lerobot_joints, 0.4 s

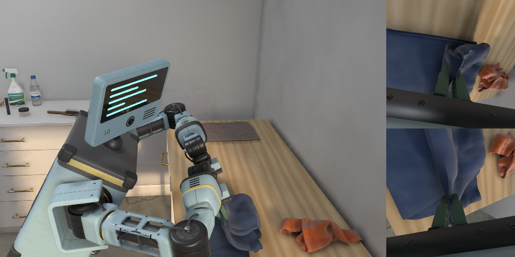R joints 125 38 -85 121 75 -84 -8, 500 -105 973, 41 13 -90, 91 0 41, 8. L joints 133 28 -94 115 -103 86 -3, 506 79 971, 41 0 -91, 91 0 41, 8. Torso joints 372. Base. Camera 264 -1208 1772, 11 92 -38, 99 -11 1
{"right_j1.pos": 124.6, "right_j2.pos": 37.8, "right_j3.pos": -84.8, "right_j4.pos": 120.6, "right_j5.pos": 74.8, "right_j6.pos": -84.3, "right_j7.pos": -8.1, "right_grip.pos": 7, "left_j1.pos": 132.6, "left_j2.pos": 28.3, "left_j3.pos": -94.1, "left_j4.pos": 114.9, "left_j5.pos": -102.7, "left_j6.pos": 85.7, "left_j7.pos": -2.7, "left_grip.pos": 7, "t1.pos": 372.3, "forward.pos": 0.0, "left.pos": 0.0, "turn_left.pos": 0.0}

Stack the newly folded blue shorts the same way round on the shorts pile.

{"right_j1.pos": 123.9, "right_j2.pos": 38.4, "right_j3.pos": -87.1, "right_j4.pos": 124.5, "right_j5.pos": 71.8, "right_j6.pos": -83.6, "right_j7.pos": -4.5, "right_grip.pos": 4, "left_j1.pos": 131.2, "left_j2.pos": 28.8, "left_j3.pos": -95.3, "left_j4.pos": 118.7, "left_j5.pos": -105.3, "left_j6.pos": 85.5, "left_j7.pos": 0.9, "left_grip.pos": 4, "t1.pos": 373.2, "forward.pos": 0.0, "left.pos": 0.1, "turn_left.pos": 0.0}
